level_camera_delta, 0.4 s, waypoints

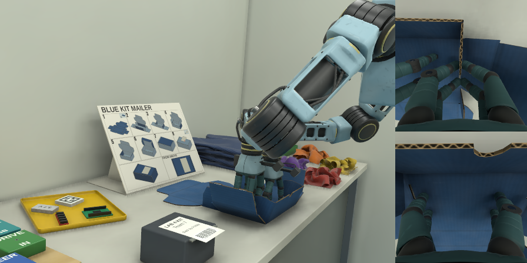R 233 378 1159, 0 100 0, -56 0 -83, 112, tips 19 -66 131, 19 67 131, -19 66 131, -19 -66 131. L 160 341 1054, 1 100 0, -55 0 -84, 0, tips 19 6 130, 19 -8 131, -19 -7 130, -19 5 130. Base. Camera 392, 1 15 99, 100 -6 0

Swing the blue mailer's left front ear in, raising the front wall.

R502508500500499499490t500503501i500495502m500496502r500507502 L490513505500500501500t500493497i500513494m500511495r500489494 B500500500
